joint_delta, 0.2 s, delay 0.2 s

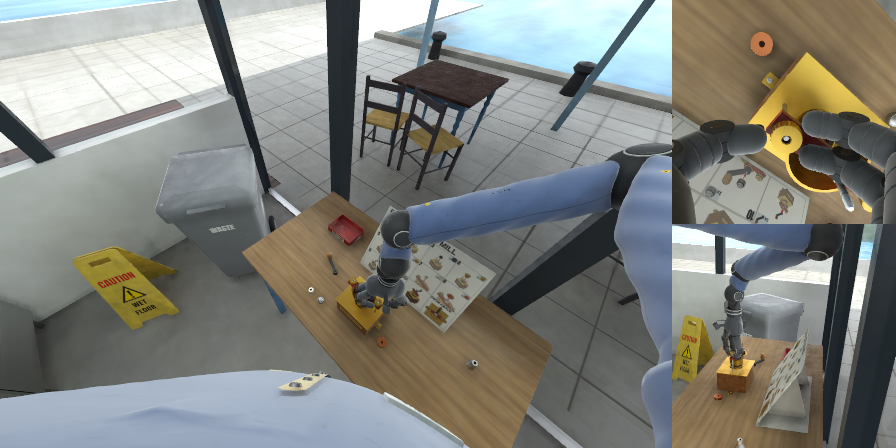R joints 84 21 -117 126 -68 -21 95, 466 -26 169, 0 1 -100, -12 99 1, 26, tips 0 -25 158, 15 24 160, -15 24 160. Torso joints 905. Camera 131 18 956, 61 19 -77, 29 -96 0

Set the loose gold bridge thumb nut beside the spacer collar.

R500498499500499501489487t500506500i500492500m500492500
